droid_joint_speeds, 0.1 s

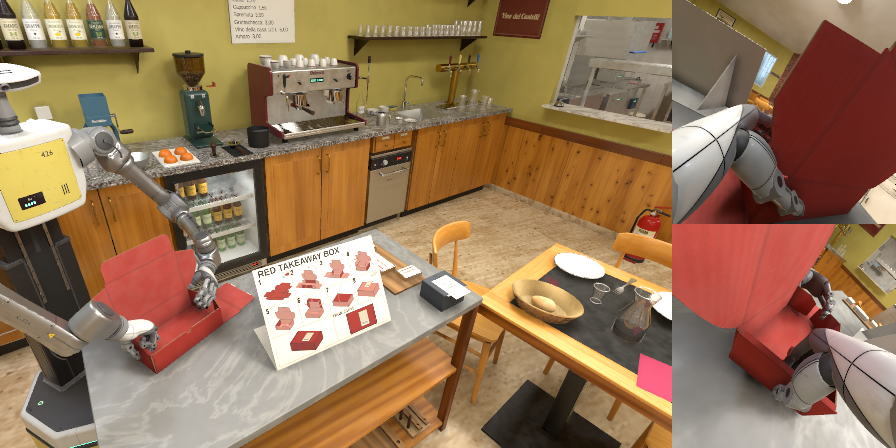R joints 84 43 -130 83 0 20 71, 608 -132 835, 1 -7 -100, 6 100 -7, 8, tips 16 37 134, 24 62 134, 6 60 133, -11 47 58. L joints 13 32 -26 95 115 -27 -15, 588 78 873, -1 -96 -28, -95 10 -30, 99, tips 9 7 133, 25 -108 135, 7 -107 136, -12 -109 131. Torso joints 793. Base. Camera 1434 -616 1723, -36 79 -49, 90 43 3

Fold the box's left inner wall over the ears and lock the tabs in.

[0.04, 0.03, -0.01, 0.07, -0.01, -0.03, 0.02, 1.00, 0.000, 0.000, 0.000, 0.000, 0.000, 0.000, 0.000, 0.000, 0.000, 0.000, 0.000, 0.000, -0.02, 0.00, 0.01, 0.02, 0.00, 0.00, -0.01, 0.08, -0.003, -0.014, 0.009, 0.000, 0.000, 0.000, 0.000, 0.000, 0.000, 0.000, 0.000, 0.000, 0.002, 0.000, 0.000, 0.00]
